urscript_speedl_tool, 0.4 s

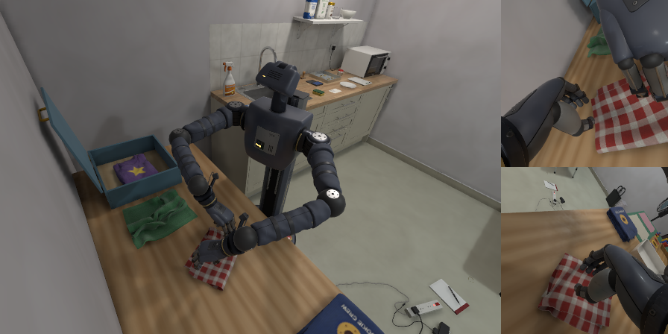R -43 788 599, -5 100 2, 93 6 -35, 30, tips 15 26 124, 21 70 125, 4 71 125, -13 72 121, -28 75 109. L -78 788 451, -8 100 1, 99 8 -15, 29, tips 15 -26 124, 21 -70 125, 4 -70 125, -12 -72 122, -27 -74 109. Base. Camera 1690, 5 62 78, 100 -9 0

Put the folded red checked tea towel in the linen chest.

speedl(in_tool([0.009, 0.094, 0.041, 0.08, 0.00, 0.00]), a=5) # right
rq_move(164) # right
set_thumb([0.000, 0.000, 0.000]) # right
set_index([0.000, 0.000, 0.000]) # right
set_middle([0.000, 0.000, 0.000]) # right
set_ring([0.000, 0.000, 0.000]) # right
set_little([0.000, 0.000, 0.000]) # right
speedl(in_tool([-0.011, 0.082, 0.038, 0.07, 0.01, 0.00]), a=5) # left
rq_move(163) # left
set_thumb([0.000, 0.000, 0.000]) # left
set_index([0.000, 0.000, 0.000]) # left
set_middle([0.000, 0.000, 0.000]) # left
set_ring([0.000, 0.000, 0.000]) # left
set_little([0.000, 0.000, 0.000]) # left
set_base([0.000, 0.000, 0.000])
